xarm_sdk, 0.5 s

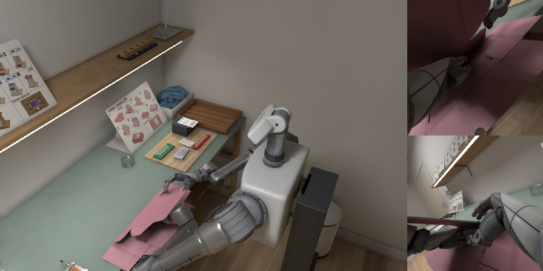R 535 -121 919, 1 94 -35, 94 11 32, 49, tips 13 18 134, 25 83 135, 6 84 135, -11 84 131. L 517 -17 798, 10 -3 -99, -96 26 -10, 38, tips 31 -106 99, 29 -155 105, 4 -166 110, -19 -157 105. Base. Camera -159 971 2171, 36 -73 -58, -89 -46 2
right.set_servo_cartesian([534.8, -120.8, 919.5, 137.3, -61.9, 136.0])
right.set_gripper_position(405)
right.move_thumb(13.2, 17.8, 133.9)
right.move_index(24.6, 83.3, 135.4)
right.move_middle(6.4, 83.6, 135.0)
right.move_ring(-11.4, 83.8, 131.0)
left.set_servo_cartesian([517.3, -16.8, 798.2, -174.0, 0.0, -105.4])
left.set_gripper_position(314)
left.move_thumb(30.8, -106.0, 99.2)
left.move_index(28.7, -155.0, 104.8)
left.move_middle(4.2, -166.0, 110.0)
left.move_ring(-19.2, -156.7, 105.2)
base.move(0.0, 0.0, 0.0)

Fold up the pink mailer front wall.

right.set_servo_cartesian([597.6, -117.4, 959.0, 177.2, -70.0, 93.0])
right.set_gripper_position(403)
right.move_thumb(13.4, 17.8, 133.9)
right.move_index(24.6, 83.4, 135.4)
right.move_middle(6.4, 83.4, 135.3)
right.move_ring(-11.3, 82.3, 131.5)
left.set_servo_cartesian([514.4, -14.8, 791.3, -175.9, 0.3, -105.5])
left.set_gripper_position(360)
left.move_thumb(28.3, -96.2, 109.7)
left.move_index(28.8, -154.9, 104.9)
left.move_middle(6.3, -158.1, 117.6)
left.move_ring(-18.5, -156.3, 105.2)
